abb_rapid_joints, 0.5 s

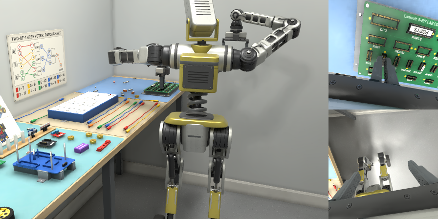R joints 133 49 -97 120 -53 99 -108, 309 -171 266, 0 -1 -100, 0 -100 1, 110. L joints 72 62 -75 121 -98 94 -42, 373 242 43, 0 0 -100, 99 -16 0, 7. Torso joints 328. Base. Camera -1616 -80 536, 94 14 -30, 16 -99 2
T_ROB_R: MoveAbsJ [133.0,48.9,-97.0,119.7,-53.0,98.6,-108.2], vmax, fine, tool0;
T_ROB_R: g_MoveTo 110.0;
T_ROB_L: MoveAbsJ [71.9,61.8,-74.7,120.9,-97.8,93.5,-41.6], vmax, fine, tool0;
T_ROB_L: g_MoveTo 7.1;
Set_torso [328.3];
Set_base [0.0,0.0,0.0];

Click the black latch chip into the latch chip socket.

T_ROB_R: MoveAbsJ [132.9,48.7,-97.1,119.5,-53.1,98.6,-108.3], vmax, fine, tool0;
T_ROB_L: MoveAbsJ [70.6,61.7,-75.4,120.4,-99.3,92.1,-41.9], vmax, fine, tool0;
T_ROB_L: g_MoveTo 0.2;
Set_base [0.2,0.0,0.0];
